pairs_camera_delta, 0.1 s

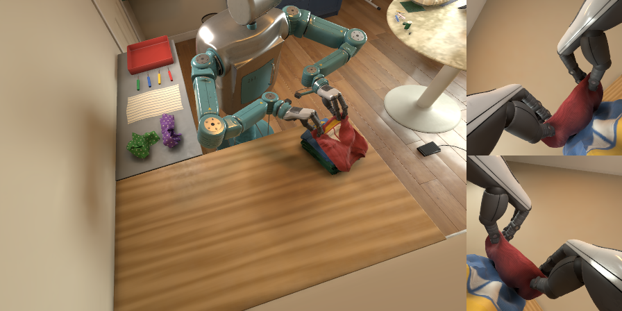R 321 -87 840, 64 75 19, 42 -13 -90, 1, tips 21 34 125, 22 53 126, 5 48 125. L 412 -150 868, 43 90 11, -14 -5 99, 2, tips 13 -34 125, 22 -50 126, 3 -52 127. Base. Camera 818, -12 -54 -83

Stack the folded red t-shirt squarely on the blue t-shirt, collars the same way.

R: position x=-1 y=+0 z=+1 rotation rx=-0.1 ry=+0.1 rz=+0.0 grip=-1 thumb thumb_x=+0 thumb_y=+41 thumb_z=-21 index index_x=-4 index_y=-31 index_z=-17 middle middle_x=+0 middle_y=-13 middle_z=-8 | L: position x=+0 y=+0 z=+1 rotation rx=-0.1 ry=+0.0 rz=+0.0 grip=-2 thumb thumb_x=+7 thumb_y=-43 thumb_z=-22 index index_x=-5 index_y=+28 index_z=-16 middle middle_x=+3 middle_y=+17 middle_z=-10
